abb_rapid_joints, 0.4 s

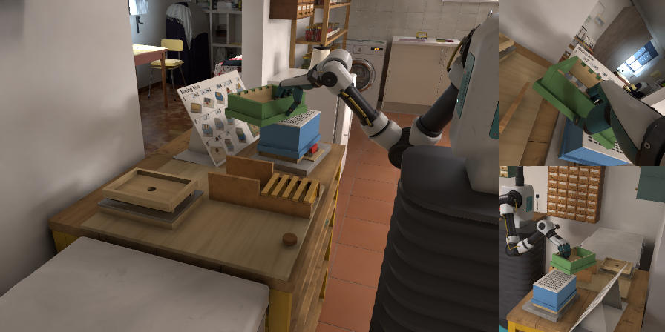R joints 17 19 121 5 -85 18, 514 -332 232, 28 -7 -96, 93 -21 29, 16, tips 15 30 124, 22 63 126, 4 60 125, -12 58 122, -29 58 109. Torso joints 434. Base. Camera 185 794 572, 33 -85 -42, -93 -37 1
MoveAbsJ [17.0,19.5,121.1,5.4,-85.1,18.2], vmax, fine, tool0;
g_MoveTo 16.3;
Set_thumb [15.0,30.2,124.3];
Set_index [21.8,62.6,125.6];
Set_middle [3.8,60.4,124.9];
Set_ring [-12.4,57.8,122.0];
Set_little [-28.5,58.3,109.4];
Set_torso [433.9];
Set_base [0.0,0.0,0.0];

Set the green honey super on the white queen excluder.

MoveAbsJ [17.2,18.6,121.3,4.5,-85.2,17.6], vmax, fine, tool0;
g_MoveTo 1.6;
Set_thumb [13.7,60.5,112.2];
Set_index [20.6,44.9,118.6];
Set_middle [4.2,54.3,122.0];
Set_ring [-12.2,53.2,120.4];
Set_little [-28.2,56.9,109.4];
Set_base [-3.6,-64.8,-8.4];
